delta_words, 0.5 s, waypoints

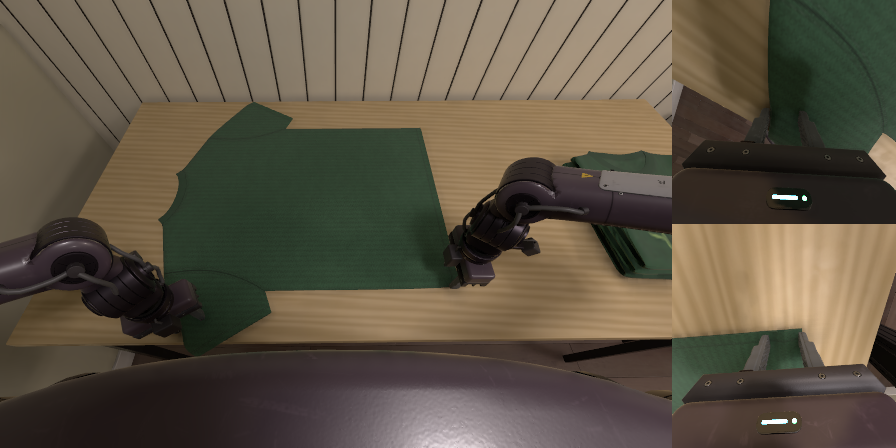R 260 591 238, 0 100 1, 1 1 -100, 41. L -302 591 136, 0 100 1, 86 0 50, 41. Base. Head 0 58. Camera 605, 0 85 53, 100 0 0

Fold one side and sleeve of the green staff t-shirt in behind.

R down 2 away 1 tipaway 0 close 10 L right 2 down 2 away 1 tipaway 0 close 9 B500500500 E499500
